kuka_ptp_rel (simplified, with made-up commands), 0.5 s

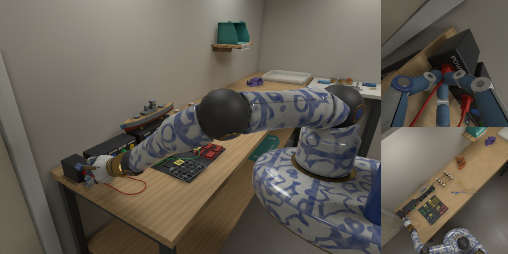R joints 116 -80 132 83 35 -13 92, 712 290 40, 88 1 -47, 24 -87 43, 5, tips 0 -12 146, 6 3 145, -12 3 146. Torso joints 577. Base. Camera 50 671 514, 50 -76 -41, -83 -55 0

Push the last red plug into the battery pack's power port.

PTP_REL {A1 -2.07, A2 1.28, A3 0.49, A4 3.85, A5 -0.01, A6 -1.80, A7 0.33}
GRIP(0.0)
SET_thumb({thumb_x 0.0, thumb_y -5.4, thumb_z 2.3})
SET_index({index_x 2.2, index_y 1.1, index_z 1.6})
SET_middle({middle_x -7.0, middle_y 1.0, middle_z 3.3})
SET_base({forward 0.5, left 0.1, turn_left -0.07})
